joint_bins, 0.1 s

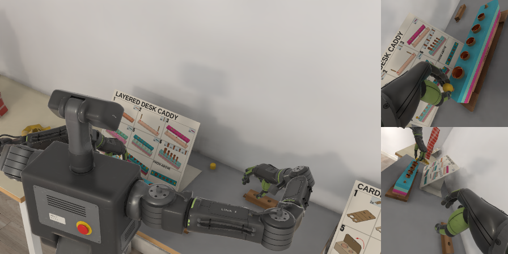R joints 90 85 -99 85 149 -63 -79, 438 -398 174, 12 33 -94, 46 81 35, 50, tips 15 14 125, 24 80 126, 7 79 126, -10 40 66, -21 39 59. L joints 45 50 -52 128 50 -69 16, 422 122 113, 13 4 -99, -67 74 -6, 15, tips 15 -30 124, 24 -60 126, 6 -60 125, -10 -43 56, -22 -42 50. Torso joints 461. Base. Camera -853 -616 1300, 78 28 -57, 36 -93 4

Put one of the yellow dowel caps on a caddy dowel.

128 128 128 128 128 128 128 134 128 128 128 128 128 128 128 128 128 128 128 128 128 128 128 127 128 128 128 127 129 128 1 128 128 128 128 128 128 128 128 128 128 128 128 128 128 128 128 128 128 128
